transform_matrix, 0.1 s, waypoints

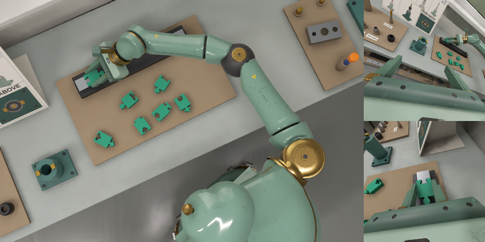R 719 12 59, 22 76 -61, 96 -28 0, 36. L 366 378 232, 76 -34 -55, -22 -94 27, 110. Base. Camera 308 -3 1363, 9 -7 -99, -68 -73 -1
right matrix: 0.165 0.961 0.223 0.719 0.586 -0.278 0.762 0.012 0.794 0.005 -0.608 0.059; gripper: 0.036
left matrix: 0.608 -0.216 0.764 0.366 0.090 -0.937 -0.336 0.378 0.789 0.273 -0.550 0.232; gripper: 0.110
base: 0.000 0.000 0.000

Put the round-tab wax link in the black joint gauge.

right matrix: 0.165 0.961 0.221 0.718 0.596 -0.276 0.754 0.012 0.786 0.007 -0.618 0.052; gripper: 0.026
left matrix: 0.609 -0.217 0.763 0.366 0.090 -0.936 -0.339 0.378 0.788 0.275 -0.551 0.232
base: 0.000 0.000 -0.001
